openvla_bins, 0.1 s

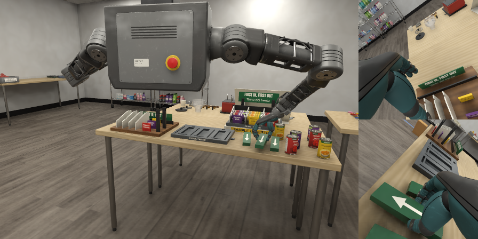R 433 95 1236, -1 97 24, -91 -11 40, 34, tips 17 23 124, 21 72 125, 4 71 125, -13 71 121. L -231 -259 1460, 0 97 24, -21 23 -95, 96, tips 15 12 123, 21 -106 124, 4 -106 125, -13 -107 122. Base. Camera 431, 0 -97 -24

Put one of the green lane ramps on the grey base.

128 128 128 128 128 128 50 127 123 130 128 130 129 128 129 128 128 129 128 128 128 128 128 128 128 255 128 128 128 128 128 128 128 128 128 128 128 128 128 128 128
